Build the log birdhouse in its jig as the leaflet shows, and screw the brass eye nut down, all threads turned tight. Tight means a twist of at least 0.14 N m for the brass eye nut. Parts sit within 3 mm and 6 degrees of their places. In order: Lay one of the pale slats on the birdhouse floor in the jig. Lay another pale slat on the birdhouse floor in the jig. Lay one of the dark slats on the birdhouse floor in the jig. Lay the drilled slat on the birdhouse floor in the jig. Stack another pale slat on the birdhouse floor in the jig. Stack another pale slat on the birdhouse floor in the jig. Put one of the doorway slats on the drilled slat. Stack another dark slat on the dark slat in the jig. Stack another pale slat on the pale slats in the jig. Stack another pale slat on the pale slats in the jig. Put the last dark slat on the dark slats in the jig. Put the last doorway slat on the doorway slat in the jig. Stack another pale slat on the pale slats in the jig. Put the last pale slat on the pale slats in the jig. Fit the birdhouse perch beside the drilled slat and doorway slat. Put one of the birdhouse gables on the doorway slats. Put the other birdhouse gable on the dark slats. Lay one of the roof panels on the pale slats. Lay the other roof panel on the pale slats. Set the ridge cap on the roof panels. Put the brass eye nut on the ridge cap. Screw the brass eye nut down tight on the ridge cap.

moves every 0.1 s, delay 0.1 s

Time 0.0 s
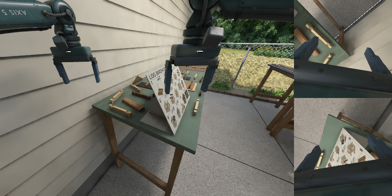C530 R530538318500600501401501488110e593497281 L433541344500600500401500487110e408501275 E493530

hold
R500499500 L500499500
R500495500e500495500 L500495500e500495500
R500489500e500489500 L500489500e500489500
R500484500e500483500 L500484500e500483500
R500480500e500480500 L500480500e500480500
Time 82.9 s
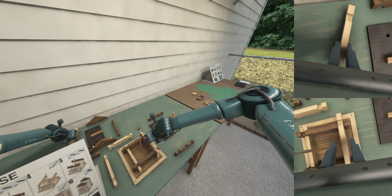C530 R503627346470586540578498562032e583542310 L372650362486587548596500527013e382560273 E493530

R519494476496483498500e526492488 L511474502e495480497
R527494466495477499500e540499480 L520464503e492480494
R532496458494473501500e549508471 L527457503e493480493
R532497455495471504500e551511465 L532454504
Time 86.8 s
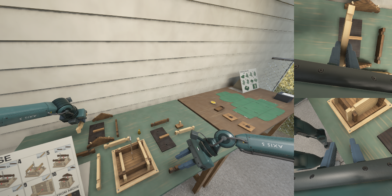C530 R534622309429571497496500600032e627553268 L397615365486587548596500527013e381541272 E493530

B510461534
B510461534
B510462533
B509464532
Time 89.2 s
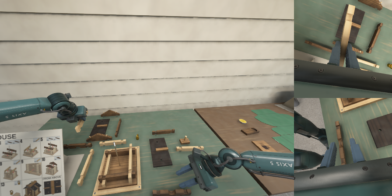C530 R532633293429571498496500600032e628556264 L407602355488587549597500522013e377535265 E493530

R499511490 L538489464500506500500e495490488
R500505497 L539504462500506499500
L541516460499505499500
L541525460499504500500
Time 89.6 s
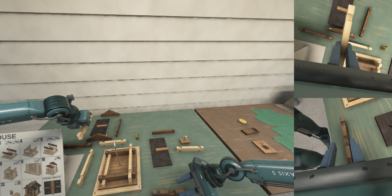C530 R532636291429571497496500600032e628556265 L424601339493587549599500515013e375534261 E493530

L540529461500503500500
L537534464
L533538468e513515523
L527541474499501500500e513519523
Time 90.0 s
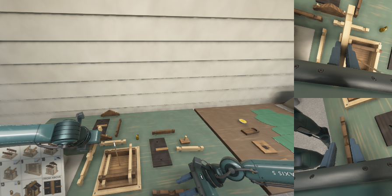C530 R532636291429571497496500600032e628556265 L439615323494587549599500512013e379539268 E493530

L521541479e514523521
L513538486e512524516
L508531492e508519512
L504521496e505512506
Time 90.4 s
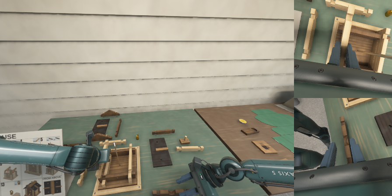C530 R532636291429571497496500600032e628556265 L446630317494587549599500511013e383547275 E493530

L501512499
R500500500
L500501500
hold
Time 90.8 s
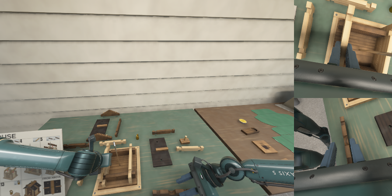C530 R532635291429571497496500600032e628556264 L446634316494587549599500511013e384550276 E493530

hold
L502502500501500500500
L505505501501500499500
L504507501
L501507500
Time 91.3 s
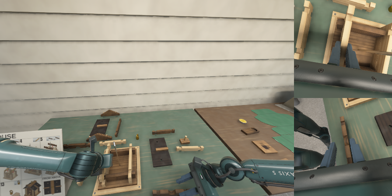C530 R532635291429571497496500600032e628556264 L448636316495587549599499511013e385552277 E493530

L500505500
L500502500
hold
hold
L500503499
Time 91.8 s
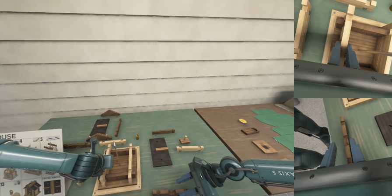C530 R532635291429571497496500600032e628556264 L448637316495587549599499511013e385553277 E493530

L499505499
L499505499
L499503499
hold
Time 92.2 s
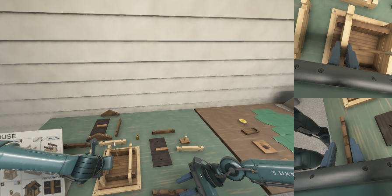C530 R532635291429571497496500600032e628556265 L447638316495587549599499511013e385554277 E493530

hold
L500501500498500500500
L500501501496500500500
hold
hold
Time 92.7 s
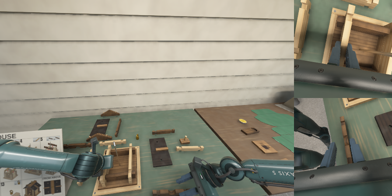C530 R532635291429571497496500600032e628556265 L447638316495588547599499511013e386553278 E493530

L500503500500500500500
L500503500501500500500
hold
hold
